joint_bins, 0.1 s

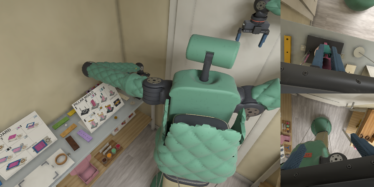R joints 10 132 37 135 151 -87 54, 348 -235 782, 0 0 -100, 0 -100 0, 110. L joints 77 69 -104 106 -91 64 99, 644 434 128, -9 -18 -98, -90 44 0, 17. Torso joints 879. Base. Camera -651 135 1289, 70 18 -69, 21 -98 -4

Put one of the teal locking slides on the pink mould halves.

128 128 128 128 128 128 128 255 125 126 128 126 127 125 128 0 128 128 128 128
